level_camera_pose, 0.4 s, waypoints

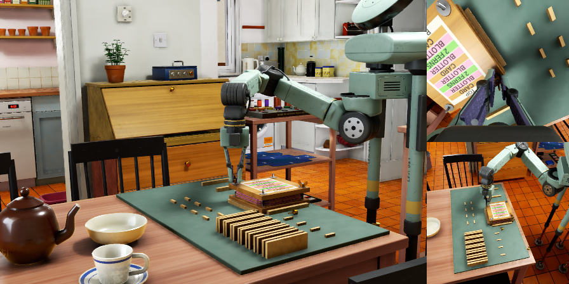R 59 358 1516, 0 100 0, -100 0 7, 11. Base. Camera 1199, 0 16 99, 100 2 0
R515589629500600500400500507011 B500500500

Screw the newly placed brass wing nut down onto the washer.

R515589629500600500400500507023
